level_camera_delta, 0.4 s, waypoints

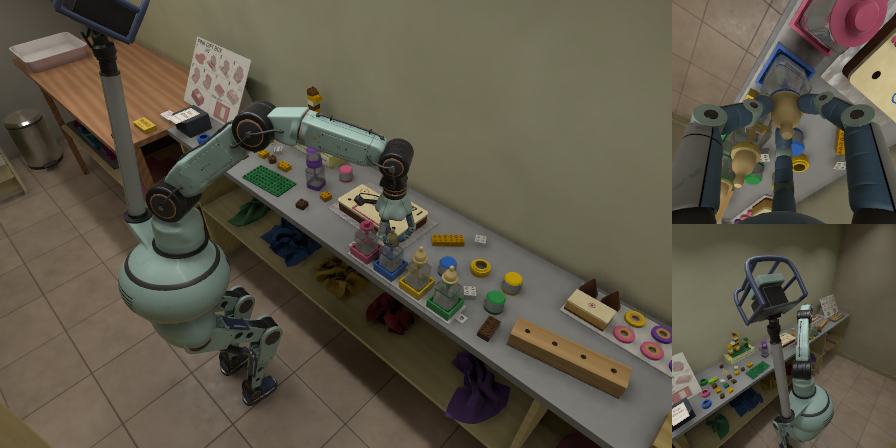R 113 861 895, 0 100 0, 66 0 75, 28, tips 0 -20 146, 20 12 147, -20 11 147. Base. Camera 1001, -3 67 74, 100 5 0

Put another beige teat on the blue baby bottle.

R500498500500500500518t500488500i508505500m491505500 B500500500
